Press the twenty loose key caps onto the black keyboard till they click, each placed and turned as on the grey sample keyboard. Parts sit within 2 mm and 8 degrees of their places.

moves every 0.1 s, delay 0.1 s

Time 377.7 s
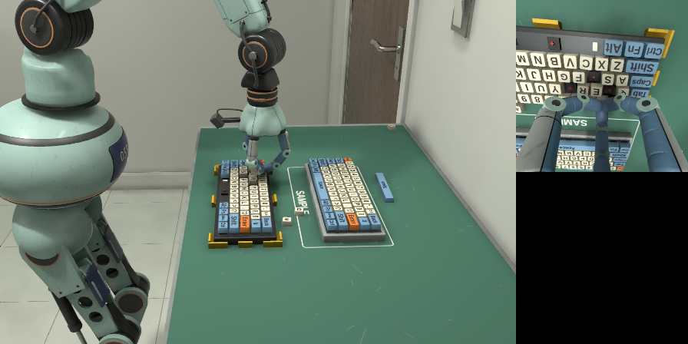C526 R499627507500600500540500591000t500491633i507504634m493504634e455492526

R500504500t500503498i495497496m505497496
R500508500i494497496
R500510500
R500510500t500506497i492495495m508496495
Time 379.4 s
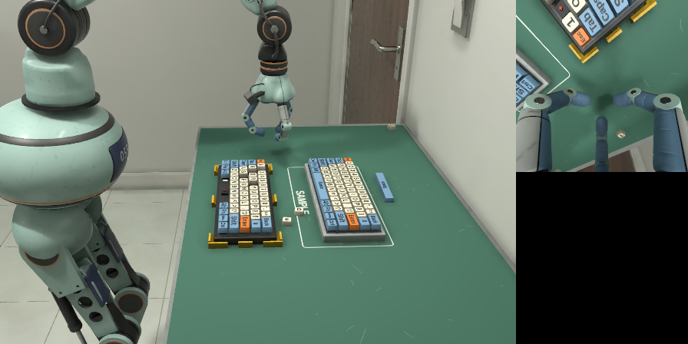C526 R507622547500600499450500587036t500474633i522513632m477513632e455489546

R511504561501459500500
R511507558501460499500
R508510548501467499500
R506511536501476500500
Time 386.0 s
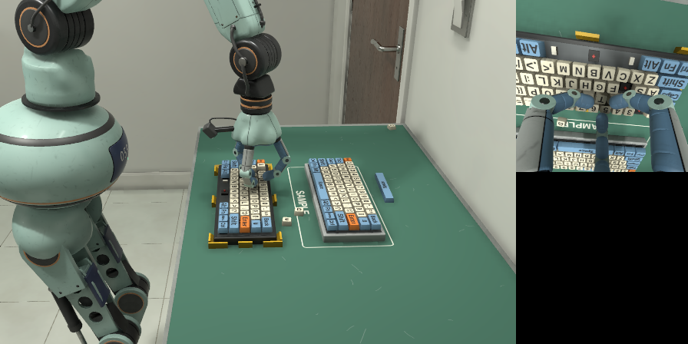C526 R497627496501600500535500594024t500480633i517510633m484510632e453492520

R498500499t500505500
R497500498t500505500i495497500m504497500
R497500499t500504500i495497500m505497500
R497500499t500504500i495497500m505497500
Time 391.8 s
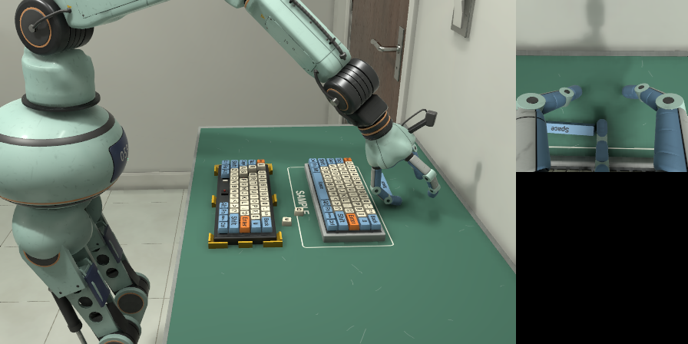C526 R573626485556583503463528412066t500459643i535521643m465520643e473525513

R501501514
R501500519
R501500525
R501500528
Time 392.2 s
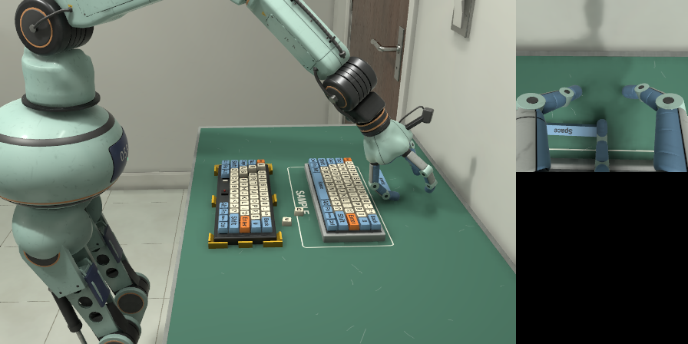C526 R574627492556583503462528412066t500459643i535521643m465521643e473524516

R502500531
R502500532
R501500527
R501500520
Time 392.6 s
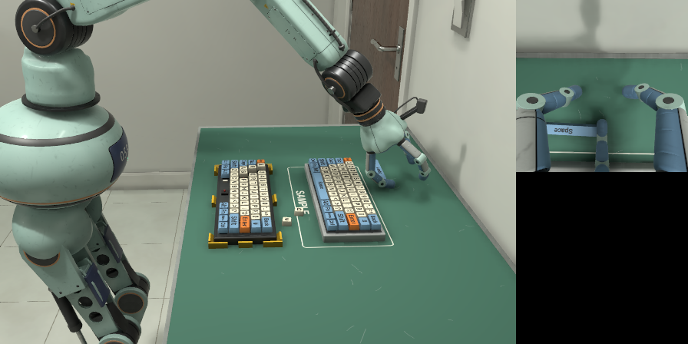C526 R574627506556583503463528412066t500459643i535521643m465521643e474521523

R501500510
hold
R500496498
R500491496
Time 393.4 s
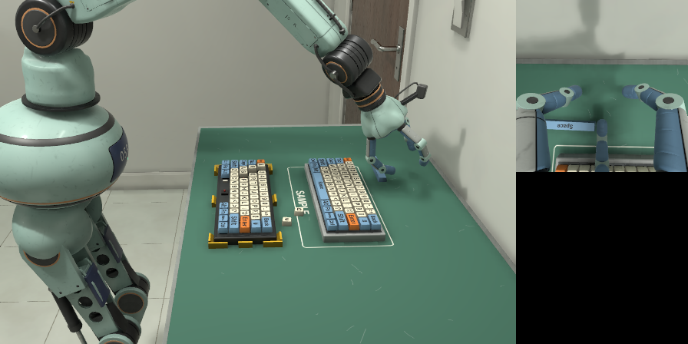C526 R575620507556583503463528412066t500459643i535521643m465521643e473516526

hold
hold
R499497502494493501500t500505496i490494490m510494490
R498494503487485503500t500511491
R497494506480476505500t500512490i491494491m509495491
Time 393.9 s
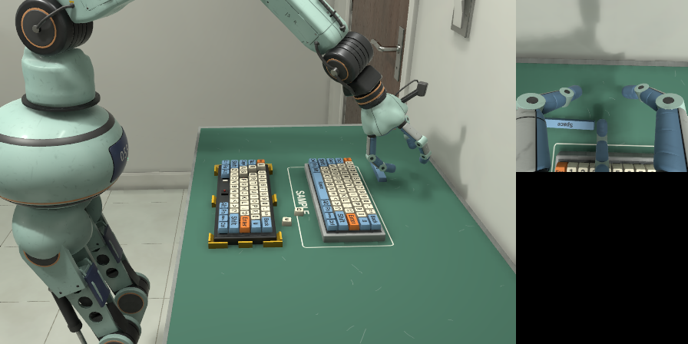C526 R575619508555583502466525409061t500460642i533519641m467519641e472515526

R496497508475469508500i498499497m501499497
R494500510473465511500i497498499m503498499
R493501512473463514500t500502499
R492503515473463519500t500494504i496498498m505497498
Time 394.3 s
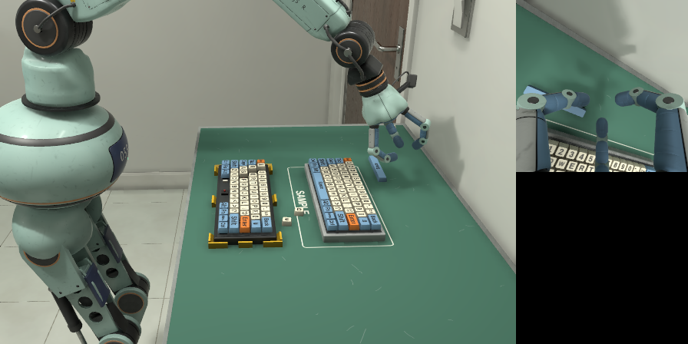C526 R573617511546589495509490401040t500472633i525514633m475514633e473514530

R491506518474465522500t500495503i499500500m501500500
R489511521475467526500t500502499
R488513522477472529500
R489517520482479527500
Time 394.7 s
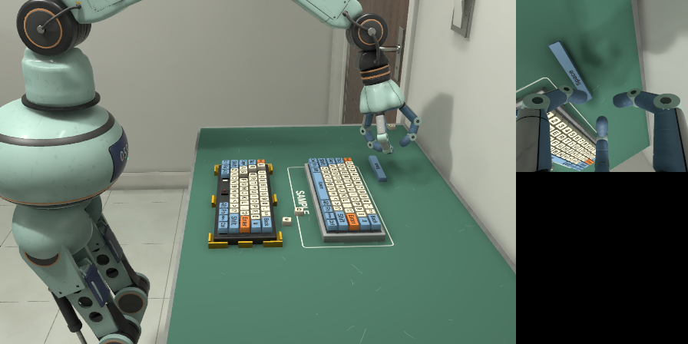C526 R568620518523595477565468431039t500469635i522513632m478513632e477521540

R491518516488486521500
R495512509494493511500
R498504503498498504500
hold
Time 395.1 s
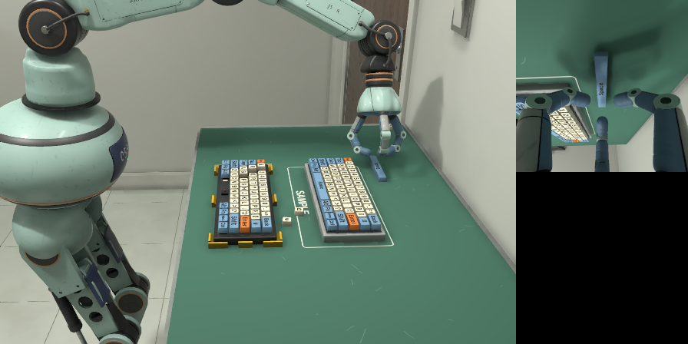C526 R564626524501592461587480454036t500474633i522513632m478513633e483536548

hold
R501511497t500506500i495497500m505497500
R501521494500499499500t500501499i499499499m501499499
R500519494t500500499i499499499m501499499
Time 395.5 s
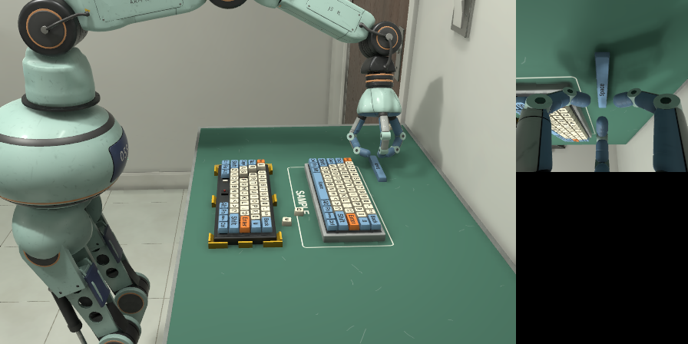C526 R564628524500592461587481454034t500475633i522513632m478513633e483538548

R500511497t500503500i496498500m504497500
R500505499t500504501i497498501m503498501
Ri497498501m504498501
Rt500504500i496498500m504498500
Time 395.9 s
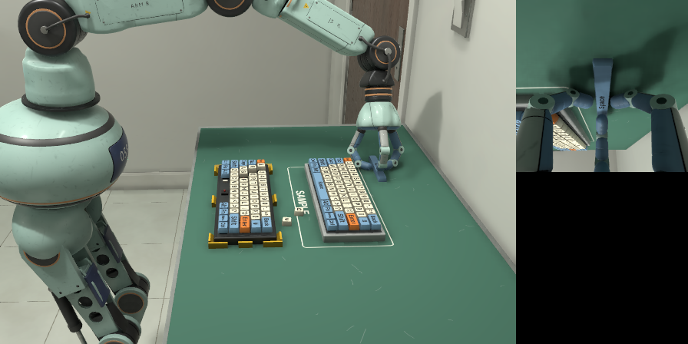C526 R564634522501592461587480455026t500479632i518511632m482510633e484541547

Rt500504500i496498500
Rt500504500
Rt500500499i499499499m502499499
R500499500t500499499
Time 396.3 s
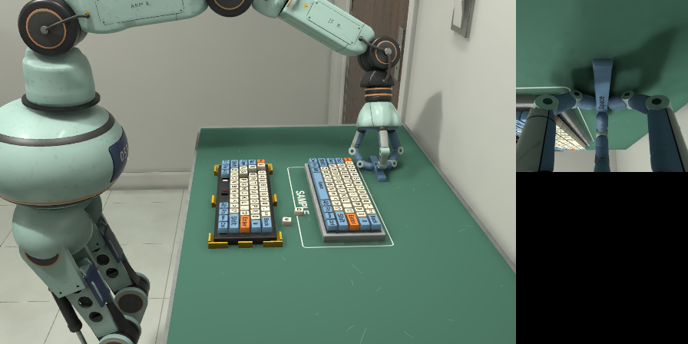C526 R564634522501592461587480455019t500482633i515510633m486508633e484541547

R500492500
R498484499500502500500t500501500i499498500m501499500
R489476496500512501500
R478473492500524501500
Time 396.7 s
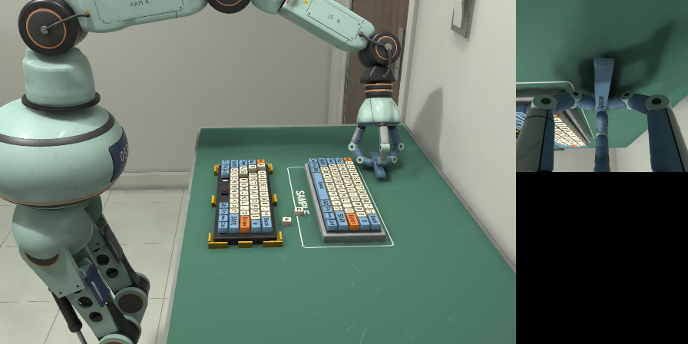C526 R563630522501592461586480454018t500481632i515509632m487508632e483538547

R468476488500536500500i498499499
R460482485500545501500
R455488482500550501500
R454491482500552501500i499498499
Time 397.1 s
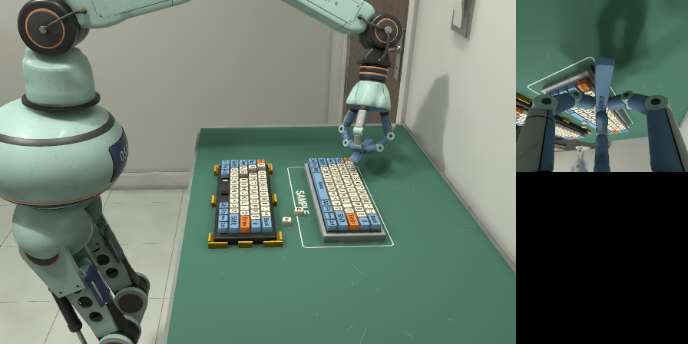C526 R550620517482592466553480418017t500481633i514509633m487507632e481530543

R455494482500551501500
R454496481501551501500
R454498481501550501500
R453499481501551501500
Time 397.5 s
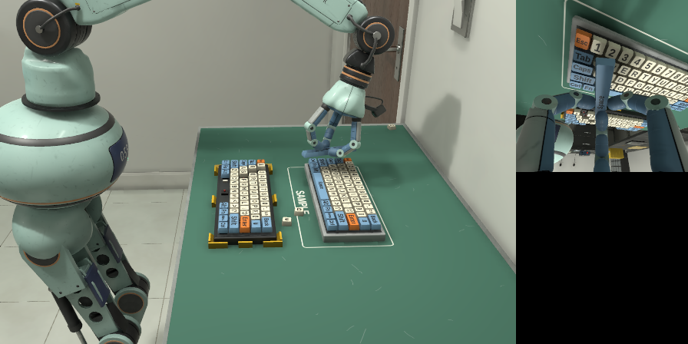C526 R526617509463592492471481406017t500481633i514509633m487507632e474517529

R453501481500551501500
R454501481500550501500
R453503481501550501500
R453504482501549500500
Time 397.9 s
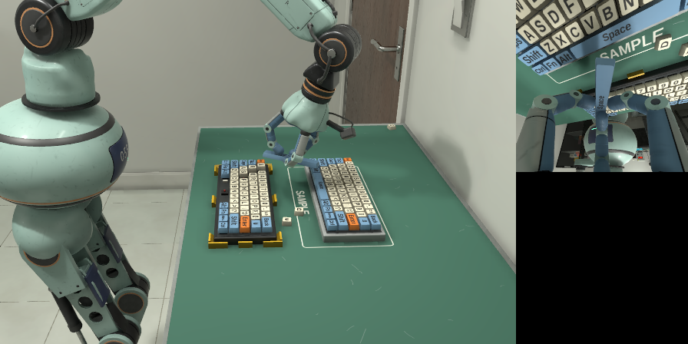C526 R508618503466592518419481445017t500481633i514509633m487507632e466508519

R453506482500549500500
R453509482500549501500
R461513486500540501500
R472514490500530500500
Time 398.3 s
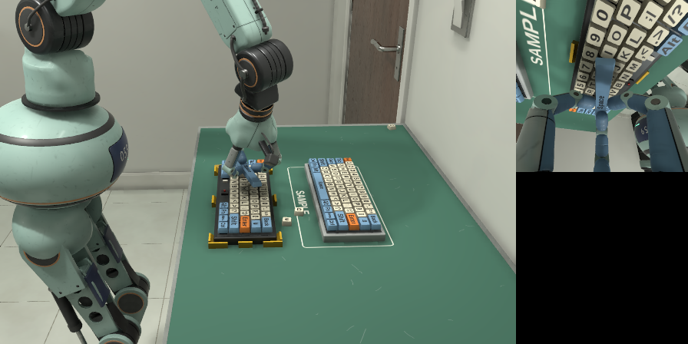C526 R488621496488592537403481516017t500481633i514509633m487507632e451497508

R486509495500516500500
R495504498
hold
hold
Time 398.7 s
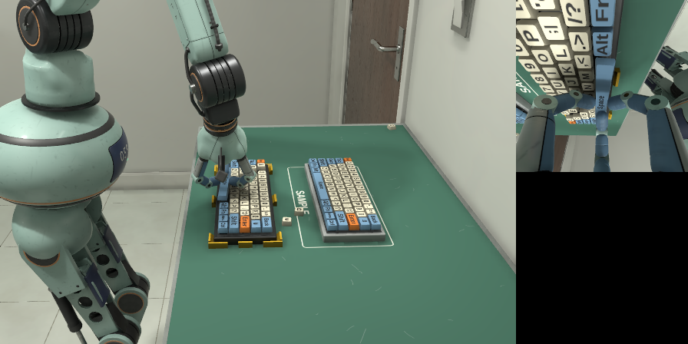C526 R480625493499592539412481543017t500481633i514509633m487507632e446495503

R500501501500497500500
R500502502500494500500
R500503501
R500504501
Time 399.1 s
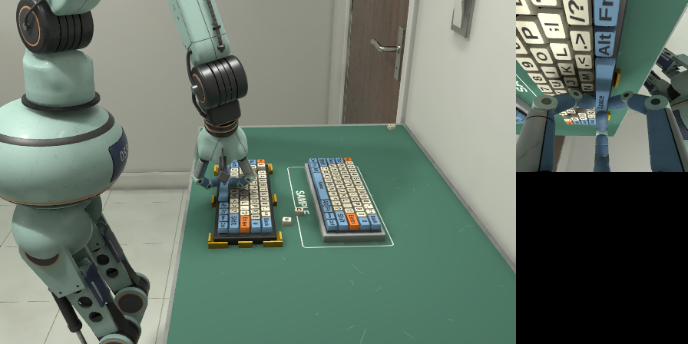C526 R480625493497592539410481539017t500481633i514509633m487507632e447496503

R500503500
R500502500
hold
hold
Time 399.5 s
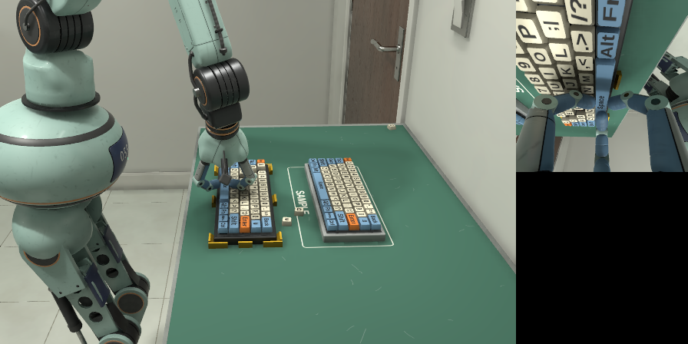C526 R480626493497592539409481538017t500481633i514509633m487507632e448497503

hold
Ri500499500
Rt500499500i501501500m499501500
Rt500497500i503501500m497502500
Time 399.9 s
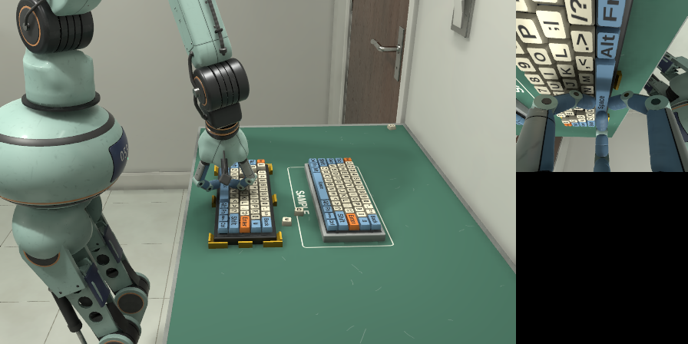C526 R480626493497592539409481538017t500482633i515509633m487507632e448497503

Ri502501500
Rm498501500
Rt500498501
R500498500t500498501
R500497500
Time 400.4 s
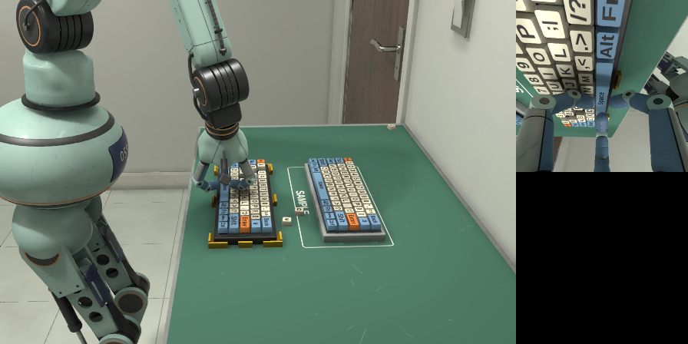C526 R480627494497592539409481538022t500480632i517510633m485509632e448497503

R500498500t500500501m499501500
R500499500t500501500i501500500
Rm498501501
hold
R500500500499499500500t500506499i495497499m504498500
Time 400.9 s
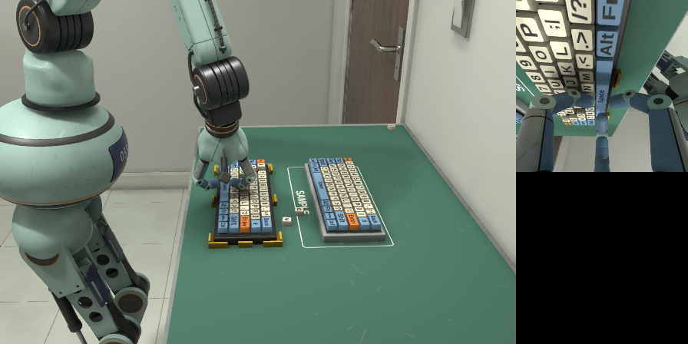C526 R480626494497592539409481538024t500479633i517510633m484510632e447496503

R500500499494497499500t500506500
R501501499489495498500t500505500m505497500
R500501499485493497500t500504500i496497500m504497500
R500502498483491497500t500504500i496498500m504497500
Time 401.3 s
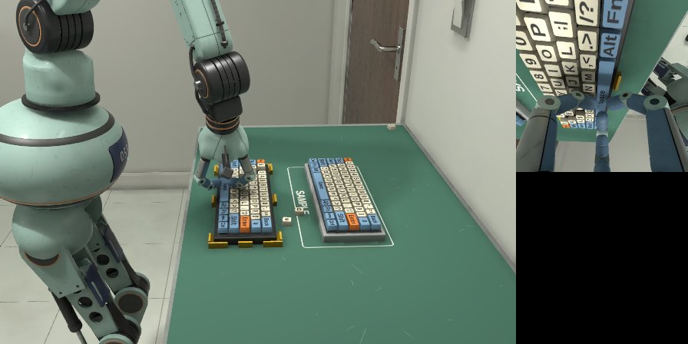C526 R480626493497595531408485536014t500485633i513508632m487508632e447494506

R500502498483492498500t500504500i496498500m504497500
R500501498485493498500t500505500i496498500m505498500
R500501498489495498500t500505500i496498500m505498500
R500501499493496498500t500505500i496497500m505498500
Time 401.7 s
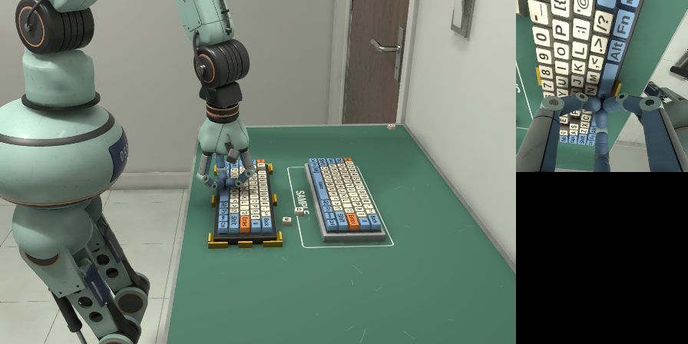C526 R480627491499600507403497526004t500490633i509505633m492504633e446489514

R500503500496498499500t500501499i499499499m501499499
R501504500t500503498i496498497m504497497
R500508500i496498497
R500511500t500506497i493496495m507495495
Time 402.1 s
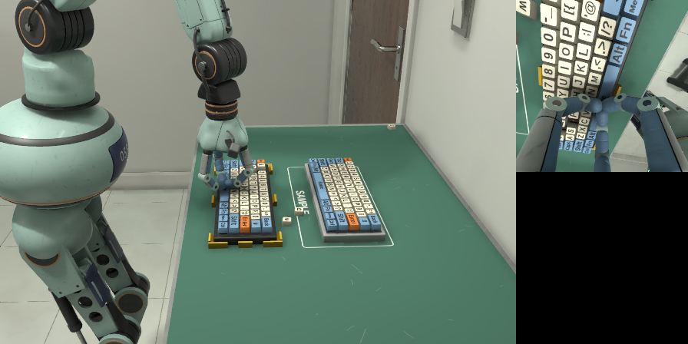C526 R481627491500600500403500523000t500492633i507504633m494504633e447489516

R500511500t500508495i490494493m511494493
Rm511493493
hold
Rt500506497
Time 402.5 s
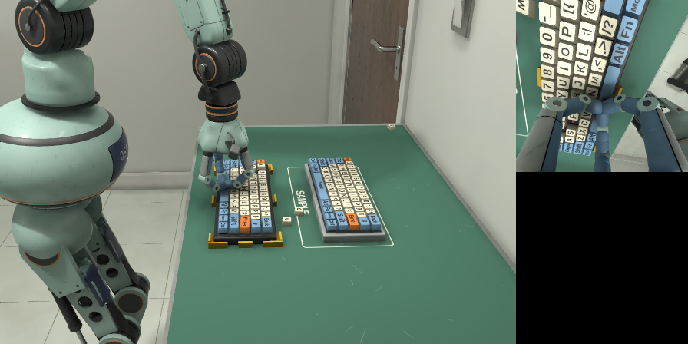C526 R481628491501600500403501523000t500494631i506504631m494504631e447489516

R500507500i491495495m509494495
R503499503500497501500t500500499i497498498m503497498
R508489508499494501500t500489503i508504501m492504501
R520486519498486502500t500482502i515509501m484509501
R530490530496478503500t500483502i515509501m484509501
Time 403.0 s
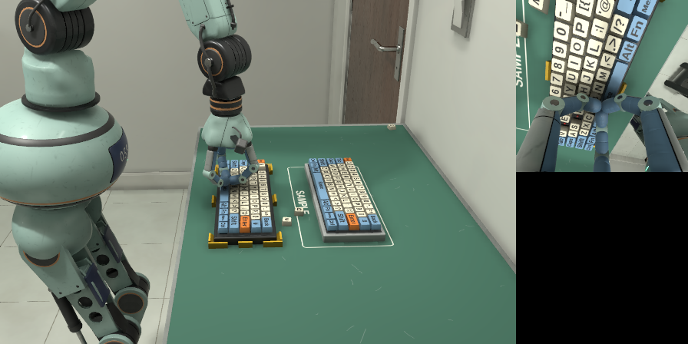C526 R483625493500600499401500516006t500487633i509505631m491505631e447488518

R539495538495472503500t500490500
R544496543494469503500t500497499i505503501
R545497545493467502500
R546498545493467501500
